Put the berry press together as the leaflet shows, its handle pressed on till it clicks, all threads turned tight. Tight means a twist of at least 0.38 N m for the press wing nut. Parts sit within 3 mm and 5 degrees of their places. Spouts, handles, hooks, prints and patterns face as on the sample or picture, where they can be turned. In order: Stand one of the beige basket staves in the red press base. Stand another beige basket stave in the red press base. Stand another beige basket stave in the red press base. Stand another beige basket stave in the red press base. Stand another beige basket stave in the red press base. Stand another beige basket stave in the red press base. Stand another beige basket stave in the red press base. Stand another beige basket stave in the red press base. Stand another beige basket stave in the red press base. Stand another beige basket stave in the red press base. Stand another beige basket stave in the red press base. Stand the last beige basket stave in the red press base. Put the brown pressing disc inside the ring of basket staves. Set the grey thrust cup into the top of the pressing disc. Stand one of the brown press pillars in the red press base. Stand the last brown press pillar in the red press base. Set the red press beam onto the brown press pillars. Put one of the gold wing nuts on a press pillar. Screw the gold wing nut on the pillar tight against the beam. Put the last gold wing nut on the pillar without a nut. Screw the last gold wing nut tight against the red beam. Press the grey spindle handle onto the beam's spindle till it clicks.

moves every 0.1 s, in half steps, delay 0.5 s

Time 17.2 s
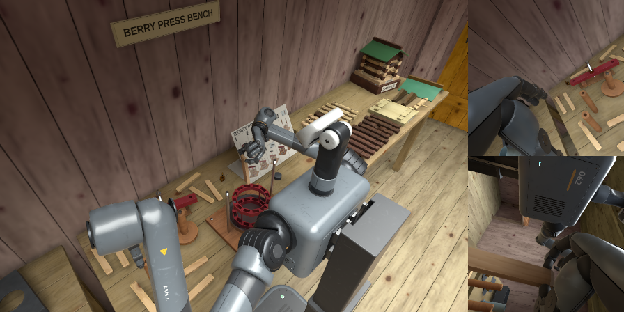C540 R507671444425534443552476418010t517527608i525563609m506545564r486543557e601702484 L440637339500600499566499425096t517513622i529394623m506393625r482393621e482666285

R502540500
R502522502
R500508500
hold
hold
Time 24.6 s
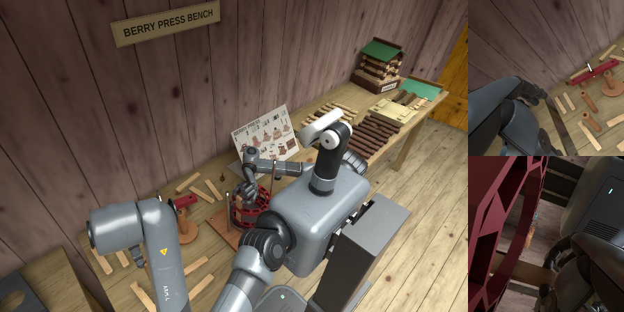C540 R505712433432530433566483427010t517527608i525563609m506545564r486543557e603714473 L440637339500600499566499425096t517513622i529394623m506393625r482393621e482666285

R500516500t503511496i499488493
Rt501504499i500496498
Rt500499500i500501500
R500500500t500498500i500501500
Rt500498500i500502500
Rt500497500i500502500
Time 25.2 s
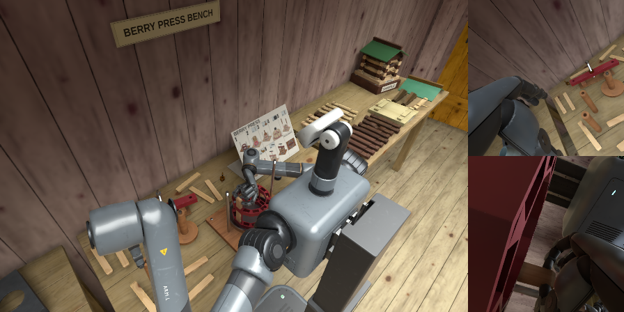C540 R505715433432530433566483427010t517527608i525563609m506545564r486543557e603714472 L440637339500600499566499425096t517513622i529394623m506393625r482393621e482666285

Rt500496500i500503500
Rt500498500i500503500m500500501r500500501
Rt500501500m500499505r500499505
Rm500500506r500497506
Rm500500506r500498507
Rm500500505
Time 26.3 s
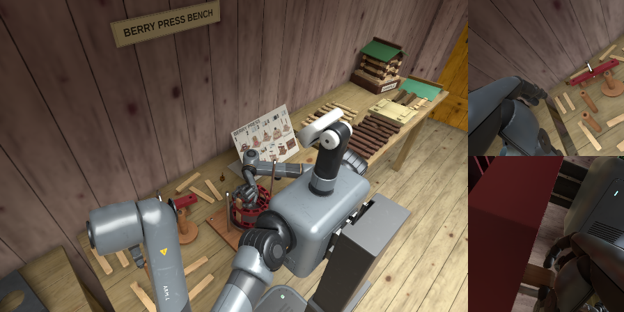C540 R505716433432530433566483427016t517524608i526569609m506545571r487540564e603714472 L440637339500600499566499425096t517513622i529394623m506393625r482393621e482666285

R500394500
R500378502
R507380508500500498500
R542414532508502492500
R579456560516502481500
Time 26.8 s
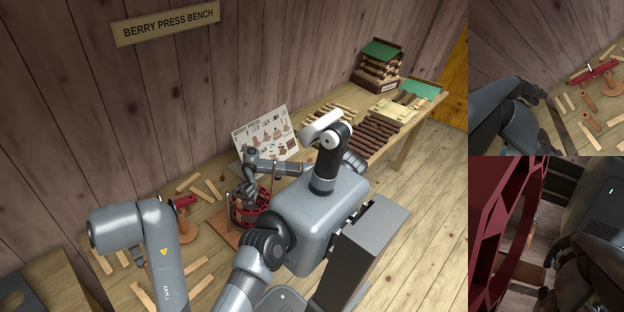C540 R505708433432530433566483426018t517523608i526570609m506544575r487540566e602713474 L440637339500600499566499425096t517513622i529394623m506393625r482393621e482666285

R600482575522500476500e572452528
R605492579522500476500
R604500578522500476500
R600506577524500475500
R600508575524500473500e585424505
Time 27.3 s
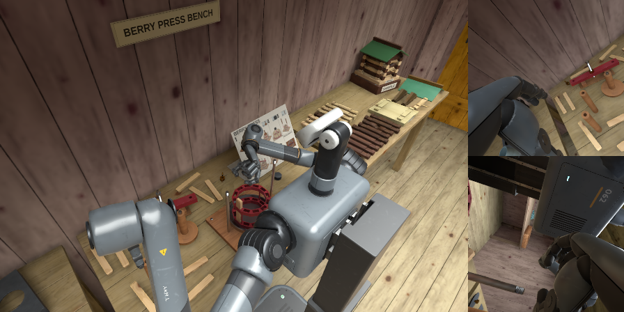C540 R511682437434537435564484425021t517520608i526572609m506544575r487540566e603702484 L439638339501600499566499425096t517513622i529394623m506393625r482393621e482666285

R600512575524500473500e598386499
R602516576524500475500e597364487
R602520578524500475500e579356477
R600524575524500473500e561360464
R598528575524500473500e539380462
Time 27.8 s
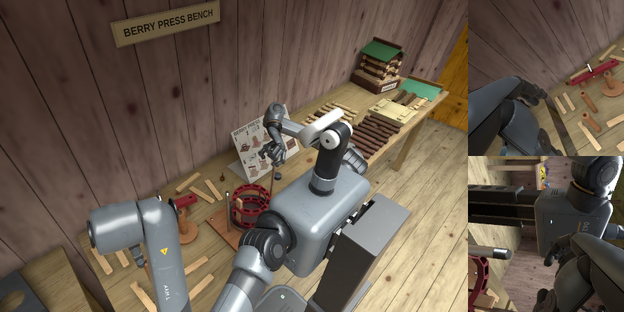C540 R538681459444564447560487421021t517520608i526572609m506544575r487540566e626686487 L440637339501600499566499425096t517513622i529394623m506393625r482393621e482666285

R597536573524500473500e521392462
R597544573524500473500e504392462
R595552572524500473500e494414472
R590560567524500473500e493456486
R584572564524500473500e498494498
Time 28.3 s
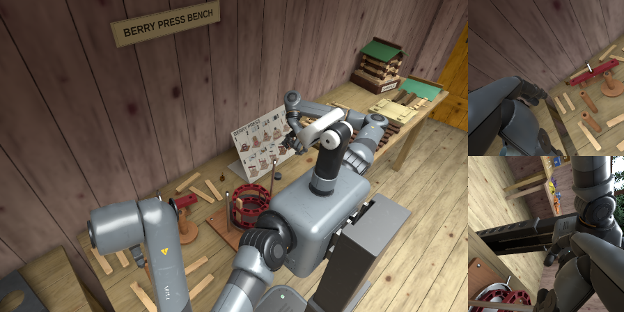C540 R566687480461585464556491418021t517520608i526572609m506544575r487540566e645650479 L440637339500600499566499425096t517513622i529394623m506393625r482393621e482666285

R577586558524500473500
R567598550523500472500
R556608541524502473500
R544618530524502475500
R530620521522502474500
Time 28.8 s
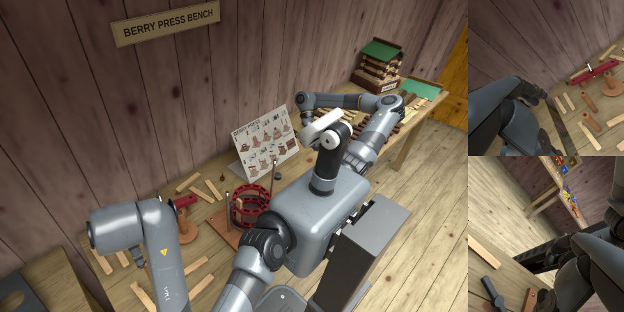C540 R590701499483597484554496416021t517520608i526572609m506544575r487540566e645634474 L440637339500600499566499425096t517513622i529394623m506393625r482393621e482666285

R516606510519500478500
R507584504516500483500
R502562500511500488500
R500542498508500492500
R500522498
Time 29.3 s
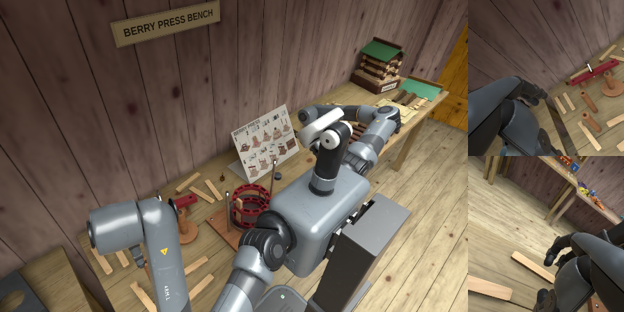C540 R606729511506600505553501415021t517520608i526572609m506544575r487540566e648654478 L440637339500600499566499425096t517513622i529394623m506393625r482393621e482666285

hold
hold
hold
R498524500500502500500
R498548500
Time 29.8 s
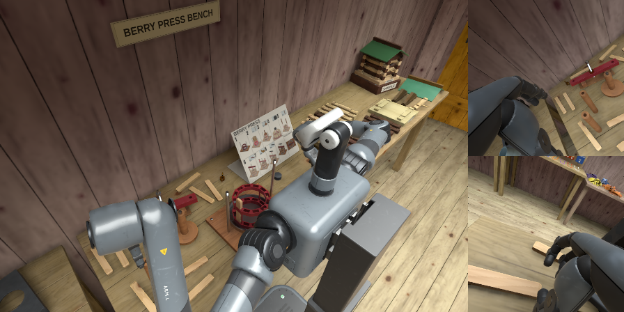C540 R608747512519597516553504415021t517520608i526572609m506544575r487540566e646666479 L440637339500600499566499425096t517513622i529394623m506393625r482393621e482666285

R498552502
R500542500
R500534500
R500528498
hold
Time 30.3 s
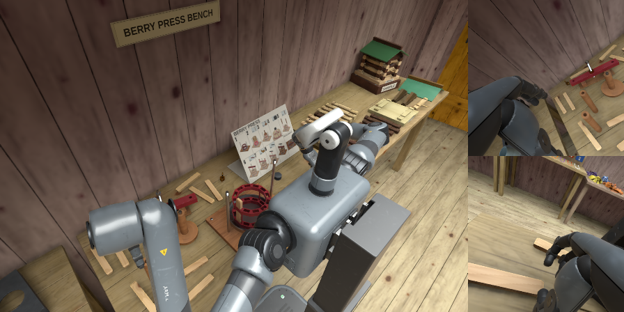C540 R608752512519597516552504415021t517520608i526572609m506544575r487540566e645669480 L440637339500600499566499425096t517513622i529394623m506393625r482393621e482666285

R500504500
Rt501503500i500497500
Rt500505500i499495500
Ri499495500
Ri500495500
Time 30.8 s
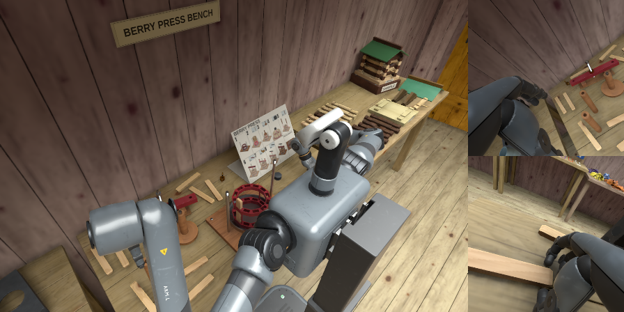C540 R608760512519597516552504415021t517520608i526572609m506544575r487540566e643675480 L440637339500600499566499425096t517513622i529394623m506393625r482393621e482666285

Rt500502500i499495500
Ri499495500
Ri500497500
Rt501504498i500495497m500500499r500500499
Rt501510496i499491495m500500497r500500497
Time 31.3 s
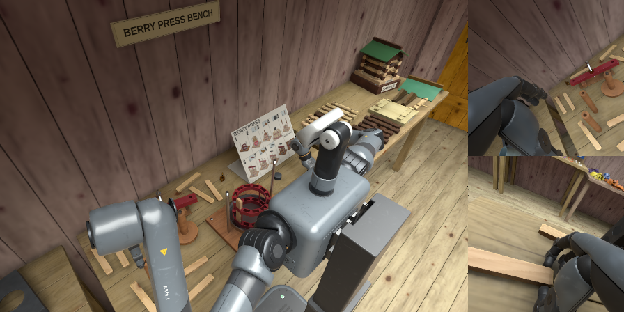C540 R608761512519597516552504415013t517525608i526567609m506544575r487540566e643675480 L440637339500600499566499425096t517513622i529394623m506393625r482393621e482666285

Rt502514494i499487492
Ri499487493m500500497r500500497
Rt501511497i499488495m500500497r500500497
Rt501506498i499492497m500500497r500500497
Rm500500497r500500497
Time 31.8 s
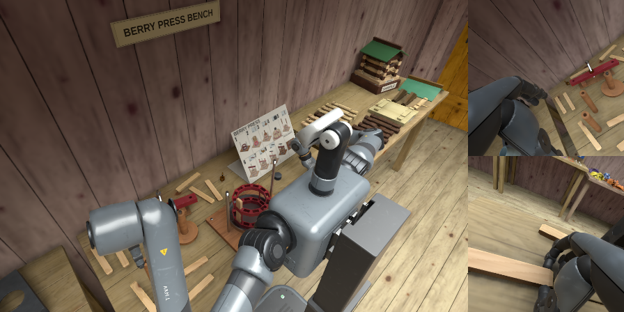C540 R608761512519597516552504415010t517527607i525563609m506544573r487540565e643675480 L440637339500600499566499425096t517513622i529394623m506393625r482393621e482666285

Rm500500497r500500497
Rt501507497i499491496m500500497
Rt501508497i499490495m500500497r500501498
Rm500500497
Rt502508497m500501498r500501499
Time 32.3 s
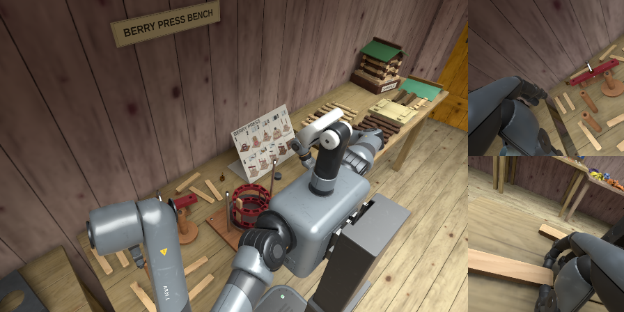C540 R608761512519597516552504415010t517527608i525563609m506544569r487540560e643675480 L440637339500600499566499425096t517513622i529394623m506393625r482393621e482666285

Rr500501499
Rr500501499
hold
R500496500
R500478500
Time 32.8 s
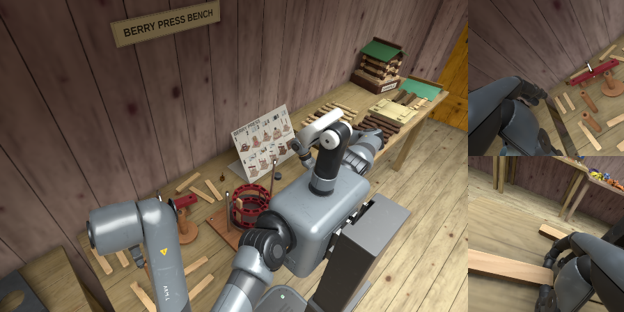C540 R608761512519597516552504415010t517527608i525563609m506544564r487542557e643675480 L440637339500600499566499425096t517513622i529394623m506393625r482393621e482666285

R500456500
R500434500
R500420500
R500412500t502510496i499488494
R498416500t502512495i499486493
R498446500t502514494i499485491
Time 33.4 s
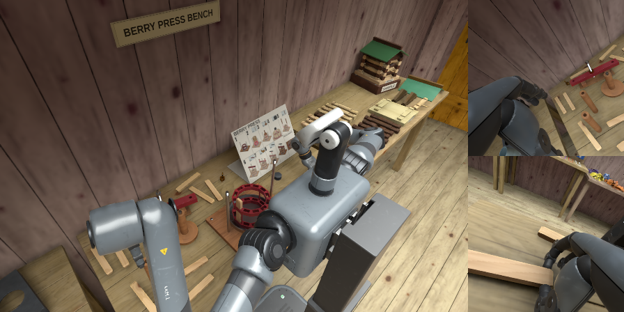C540 R608756512519597516552504415010t517527608i525563609m506545564r486542556e644672480 L440637339500600499566499425096t517513622i529394623m506393625r482393621e482666285

Rt503516493i499483490
Rt503518492i498481488
Rt504519492
hold
hold
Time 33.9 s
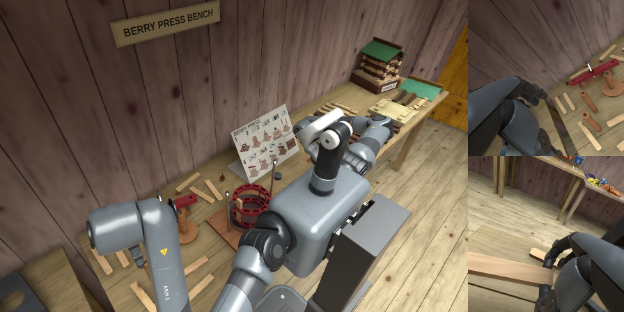C540 R607736512519597516552504415010t517527608i525563609m506545564r486542556e647658479 L440637339500600499566499425096t517513622i529394623m506393625r482393621e482666285

R500496500 L500498498
R500488500e500488500 L500488500e500488500
R500476500e500474500 L500476500e500474500
R500464500e500464500 L500464500e498464502
R500454500t503517492i499482489r500501500e500456500 L500454500e498456502
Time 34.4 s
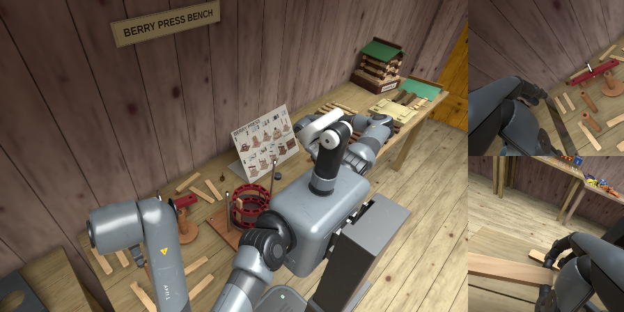C540 R608736512519597516552504415010t517527608i525563609m506545564r486542556e647658479 L440637339500600499566499425096t517513622i529394623m506393625r482393621e482666285

R502448500t503513495i499486492m500501499r500501499e500450500 L500448500e496450501
R502460500t502508497i499490495e500460500 L500460500e500460500
R500462500e500462500 L500462500e500462500
R500462500e500464500 L500462500e500464500
R500460500m500499500r500500501e500462500 L500462500e500462500
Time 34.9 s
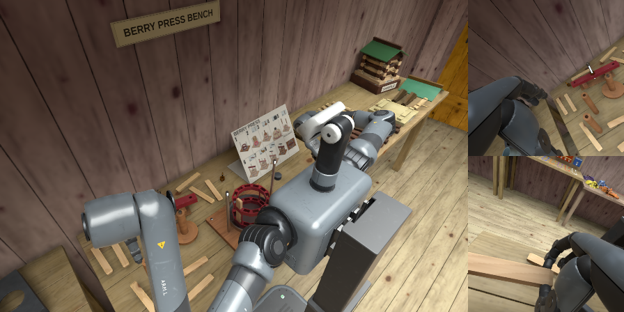C540 R607728512519597516552504415010t517527608i525563609m506545564r486543556e647650479 L440629339500600499566499425096t517513622i529394623m506393625r482393621e482658285

R500460500e500460500 L500460500e500462500
R500458500e500458500 L500458500e500458500
R500460500e500460500 L500460500e500460500
R500462500e500462500 L500462500e502462500
R500460500e500458500 L500460500e502460498
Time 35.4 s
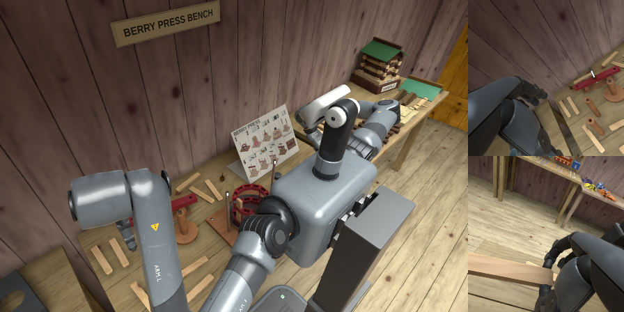C540 R608717512519597516552504415010t517527608i525563609m506545563r486543556e647639479 L440618339500600499566499425096t517513622i529394623m506393625r482393621e481647285

R500460500e500458500 L500460500e502460498
R500458500e500460500 L500460498e500460500
R500460500e500462500 L500462500e500462500
R500468498e500466500 L500466500e502466500
R500478500e500474502 L500476500e504474499
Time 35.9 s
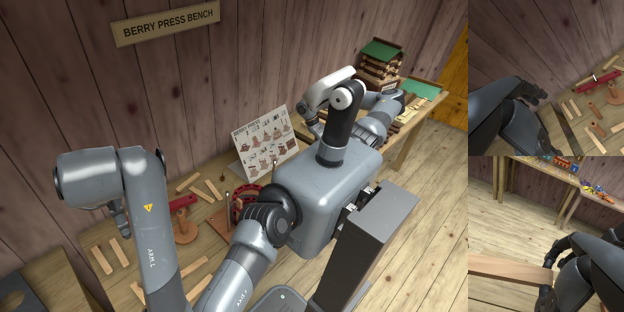C540 R608705512519597516552504415010t517527608i525563609m506545563r486543556e647628479 L440607339500600499566499425096t517513622i529394623m506393625r482393621e481636285

R500490500 Le504486499
hold
hold
hold
R500498500
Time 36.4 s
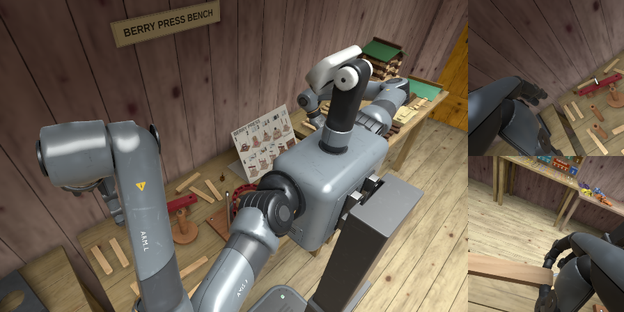C540 R608696512519597516552504415010t517527608i525563609m506545563r486543556e647618479 L440598339500600499566499425096t517513622i529394623m506393625r482393621e482626285

hold
B493500500
B480500500
B465500500
R508494490502500500500 B453500499
R511494486 B445500499
